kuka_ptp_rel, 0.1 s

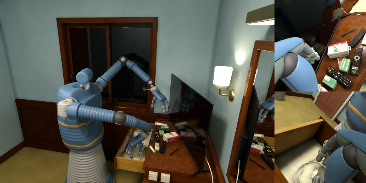R joints 86 -3 54 59 127 89 30, 562 -36 59, 0 0 -100, -92 -38 1, 48, tips 27 39 197, 41 114 199, 11 113 199, -18 65 106. L joints 145 31 10 97 -16 -19 -33, 739 359 403, 0 0 -100, -88 47 0, 154, tips 26 17 196, 37 -167 198, 7 -168 200, -22 -169 194. Torso joints 240. Camera 879 -1448 1195, -20 93 -31, 98 21 1

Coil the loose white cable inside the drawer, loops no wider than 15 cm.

R: PTP_REL {A1 -0.40, A2 0.82, A3 0.37, A4 -0.20, A5 1.08, A6 -1.00, A7 2.28}
R: GRIP(28.0)
